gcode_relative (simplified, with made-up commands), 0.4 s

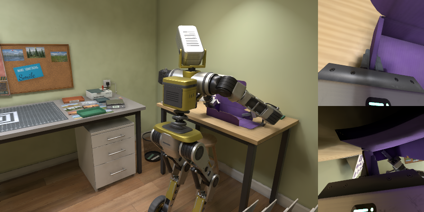R 531 -141 36, 13 91 -39, -99 14 0, 2. L 495 95 24, 56 -8 -83, -14 -99 0, 10. Base. Camera -928 -712 531, 67 68 -29, 71 -70 1

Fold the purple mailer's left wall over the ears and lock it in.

T1 G91 G1 X-1.1 Y-5.3 Z2.3 A0.5 B0.1 C-0.2 S17.4
T2 G91 G1 X-0.5 Y0.1 Z0.0 A-0.4 B0.1 C-0.3 S4.5
